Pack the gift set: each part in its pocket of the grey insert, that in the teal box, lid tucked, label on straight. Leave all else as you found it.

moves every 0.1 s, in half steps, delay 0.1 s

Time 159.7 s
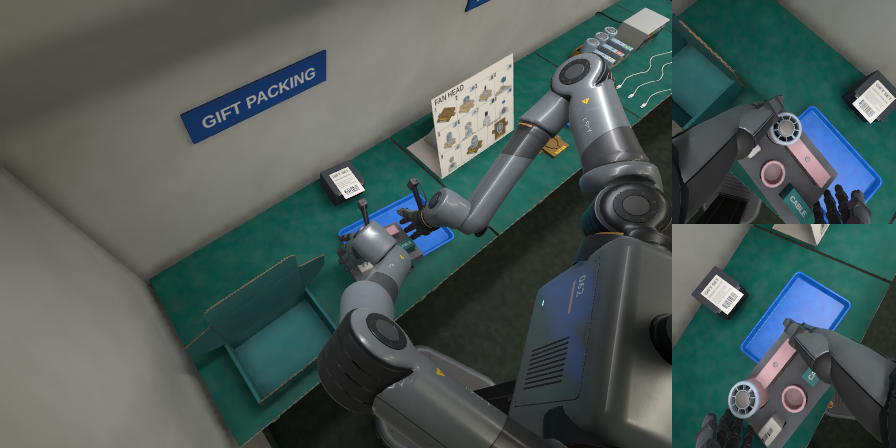C561 R540721361426565482548570554028t558603574i533643597m506653601r478644597e624622395 L530720356557565550571430510029t558397574i533357596m506346600r478355596e511616265

R475504428 L499508442503504494500m500501501r502514513e463524436
R472500428497502506500 L496506442503504494500m500501502e464528427
R468496429 L493500442m500500501e471522429
R464488430 L491492443503500494500m500501502r502514514e475514425
R461482436497498508500 L488486446502498493500m500502502r502514514e481506428
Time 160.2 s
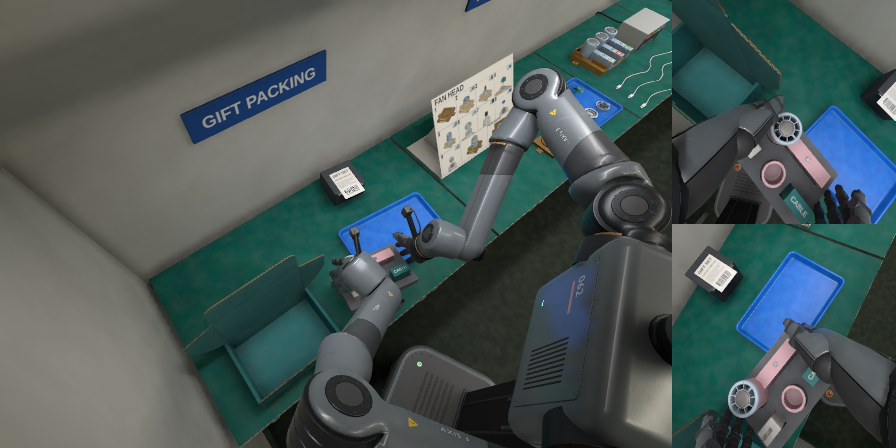C561 R535723344426565484549570552028t558603574i533643597m506653601r478644597e608630395 L525722340558565549572431508029t558397574i533357596m506346600r478355596e503619248

R456480440497494508500 L483482448502496493500m500501501e489492437
R452480444497494506500 L478482452503494494500e494482443
R444482448497494506500m500497504r502487512 L475486455503494494500m500502502r502515514e497486449
R440486449497494506500 L468490459503494494500e499486455
R437490452498494507500 L465494462505494493500m500502503e501488459
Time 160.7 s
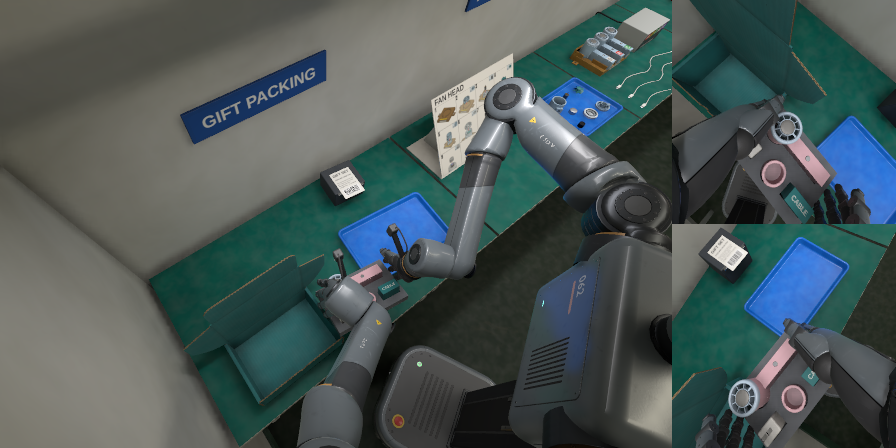C561 R525719330426565480547570554028t558603574i533643597m506653601r478645596e592632390 L515718325555566552571431512029t558397574i533357596m506347601r478355596e500617231

R437492455497494506500 L464496463505494493500m500501501r502516515e502490463
R434494457495492507500m500501499r502486514 L462498464503494494500m500500499
R435496459495494507500m500502497r502485514 L460502468503494494500m500499499
R434498460497494506500m500502497r502485515 L459502470503492494500
R432500461497494506500r502484515 L457504471503492494500
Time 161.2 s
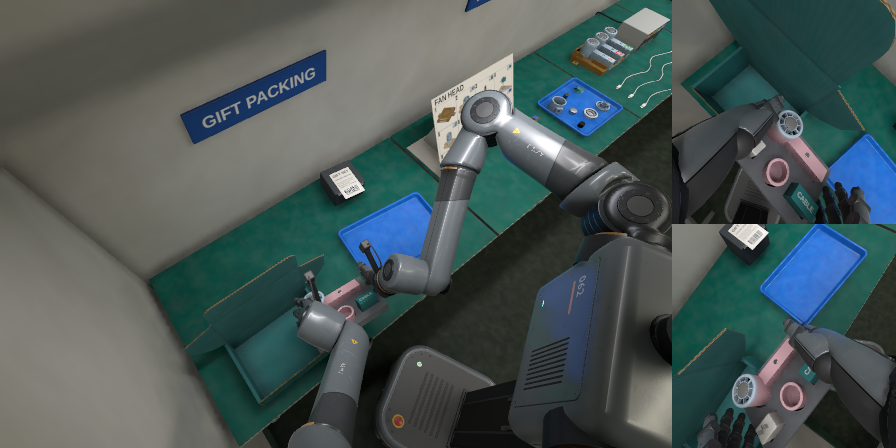C561 R510719320428565475543570557028t558603574i533643597m506652603r478646595e579633382 L501718314553565555570430515028t558397574i533357596m506347602r478355596e501614221

R432500461498494507500m500501499r502484515 L456504472503494494500
R432500461497494506500r502483516 L456506472503494494500m500500499r502516515e502498487
R431502463495496507500 L457506474504494496500r502516515e502500490
R431502463495496507500 L456506475504494496500m500500499
R432502464497496506500r502483516 L456506478r502517515
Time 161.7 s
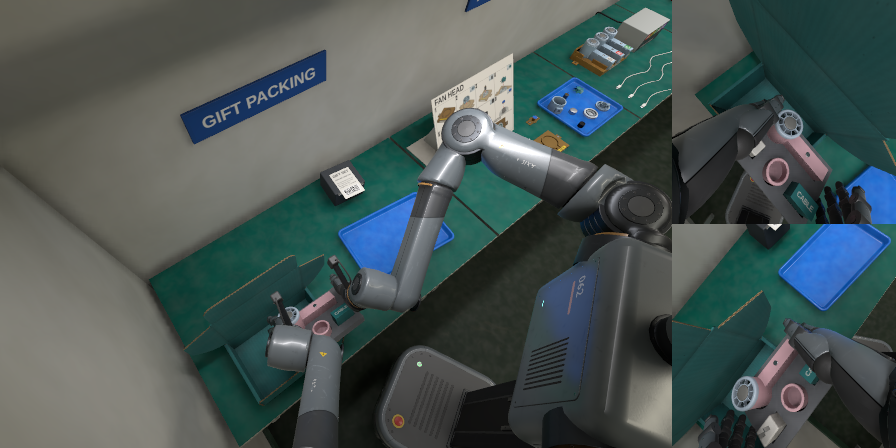C561 R494722311429565472540570559028t558603574i533643597m506653601r478645596e568636372 L485720305550565558569430519028t558397574i533357596m506347601r478355596e501613216

R432502464497496506500 L454508479503496494500
R431504466495496507500r502483516 L453510481504494496500r502517515
R434506469 L457512485r502517515
R442506472r502482517 L464510490
R456502478 L479506498
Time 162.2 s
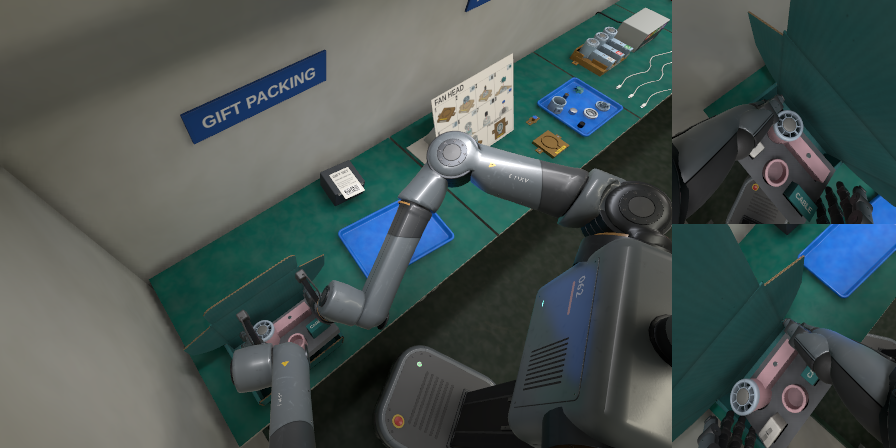C561 R479724304430565470538569561028t558603574i533643597m506653601r478645596e560640361 L470723297548565560569430521028t558397574i533357596m506347601r478356597e501617213

R475496485 L498502504
hold
R492492491495500507500
R492494491r502483515 L515500511503498494500
L514500512
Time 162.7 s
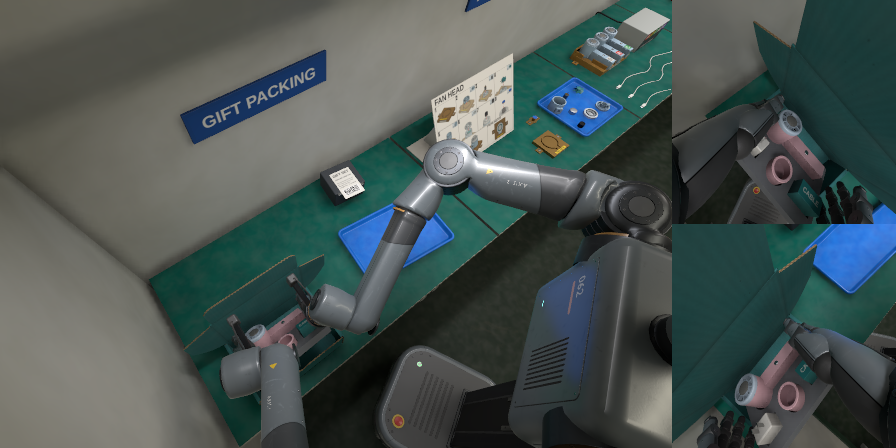C561 R475725303430565469538570561028t558603574i533643597m506653601r478645597e558641357 L466724296547565560569431521028t558397574i533357596m506347601r478356597e501620212

hold
Rr502483515
hold
hold
hold
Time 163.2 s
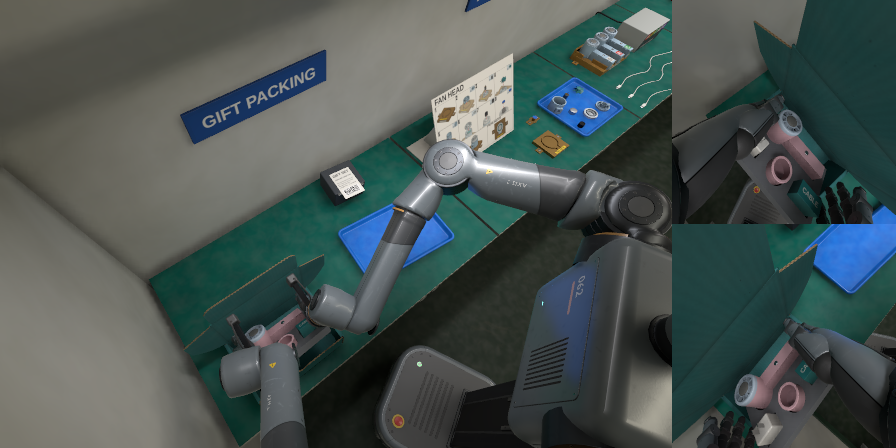C561 R475725303430565469538569561028t558603574i533643597m506653601r478644597e558641357 L466724296547565559568430522028t558397574i533357596m506347601r478356597e501620212

R489512494 L512518513504500496500r502518516
R487532495 L511538515
R487542495 L511548515e495528521
R487540495494502505500r502483515 L509544516
R489536494494504505500 L511542515504496496500
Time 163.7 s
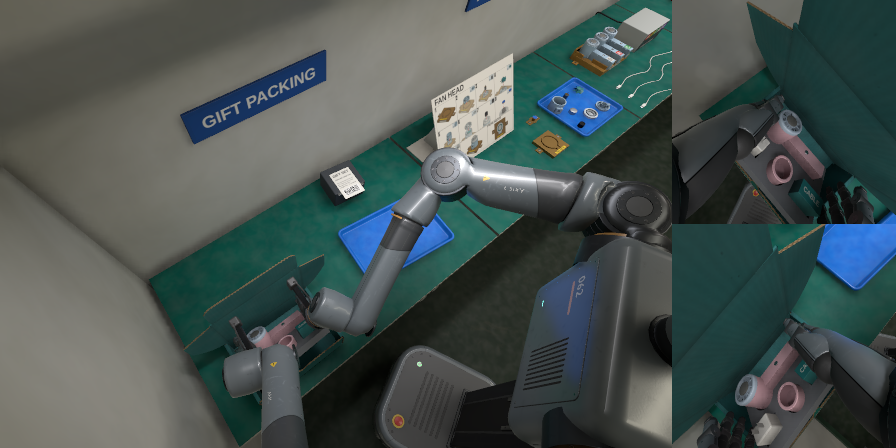C561 R475733304430565469538570561028t558603574i533643597m506653601r478644597e558645355 L466732297547565559569431522028t558397574i533357596m506347601r478356597e500623215

R490534495497506506500 L511538515504492496500
R490530495497508506500 L511534515504490496500
R489526497495512507500 L509530516504490496500
R489524497495512507500 L508530515504490496500
R490524498494510505500 L509528516506490495500m500501501
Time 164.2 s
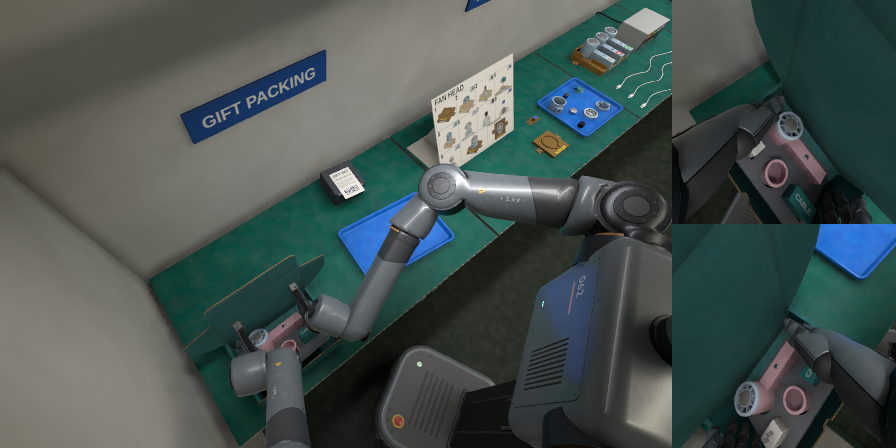C561 R474742306428565474541570559028t558603574i533643597m506653601r478644597e558652351 L464741298543565562567431526028t558397574i533357596m506348601r478356597e499629220

R490524495r502484514 L511526515
R490522492 L512524513504496496500r503518516
R491520490497502506500r502484514 L512524513m500500501
R491516490 L512522510
R490508492 Lm500499500
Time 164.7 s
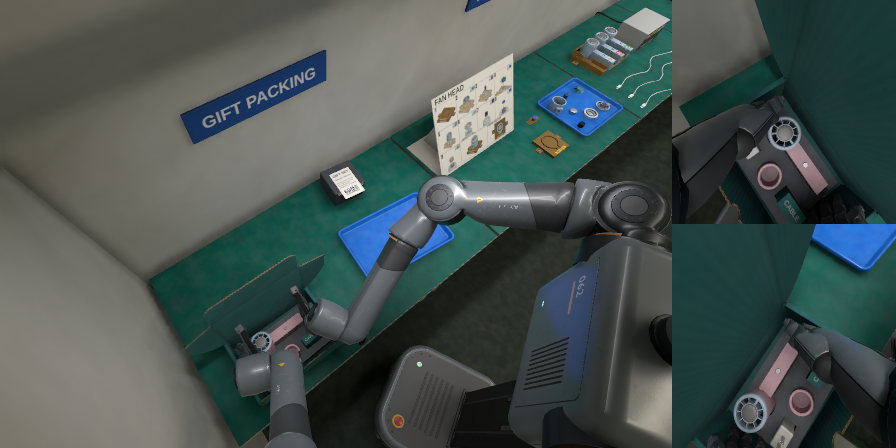C561 R474749306428565476544569557028t558603574i533643597m506653601r478644597e558656348 L464748299541565564566431528028t558397574i533357596m506348602r478356597e499635223

L514504512m500499499
Lr502517515
R493496490 Lm500498497r502516515
Rr502485513 Lm500499498r502516515
R494498487496498504500 L515500511503502497500r502516514e500498506
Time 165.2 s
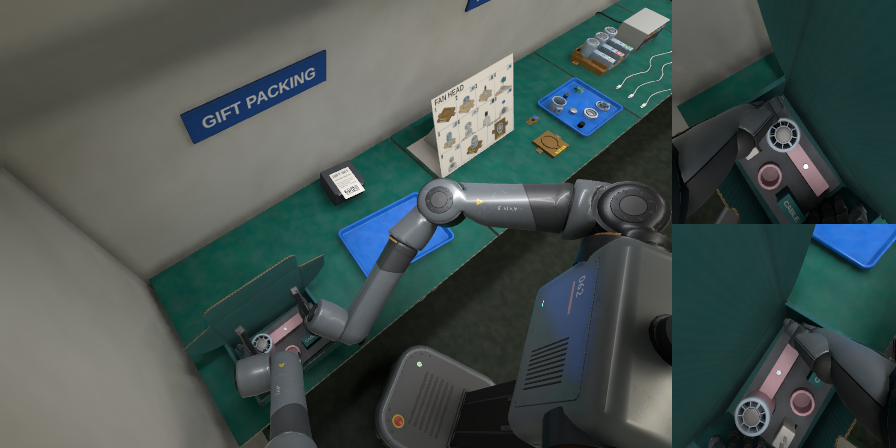C561 R473750307427565477543569558028t558603574i533643597m506653601r478643598e558657347 L463749298541565564566431528028t558397574i533357596m506348603r478357598e499636223

R494500487499496501500 L517502509501504499500r502515514e500496508
R495500486499494501500 L517504509501506499500m500498497r502515514e501500504
R496500487499494501500 L517504506501506499500r502515513
R496500487500494500500 L515504505500506500500m500497496r502514512
R496502487500494500500r502486513 L515504505500506500500m500497495r502513511
